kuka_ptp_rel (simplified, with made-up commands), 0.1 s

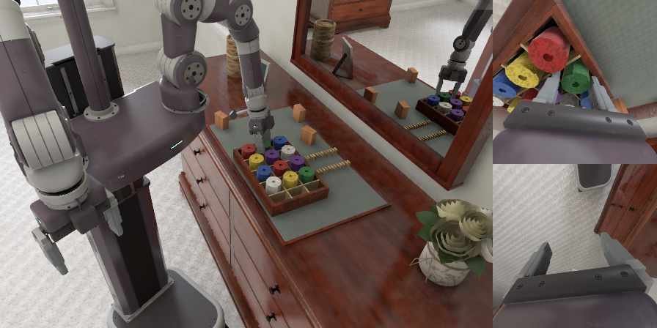R joints 16 -3 12 126 0 45 -16, 318 -263 361, 0 0 -100, 0 100 0, 94. L joints 80 3 92 73 63 11 -122, 147 452 73, 19 7 -98, -34 94 0, 55. Torso joints 949. Base. Camera 761 -384 877, -48 58 -65, 76 65 2

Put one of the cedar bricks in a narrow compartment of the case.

R: PTP_REL {A1 0.06, A2 -0.24, A3 0.52, A4 -0.25, A5 0.02, A6 -0.03, A7 -0.07}
L: PTP_REL {A1 0.00, A2 -1.19, A3 -2.51, A4 3.62, A5 -0.27, A6 0.03, A7 0.27}
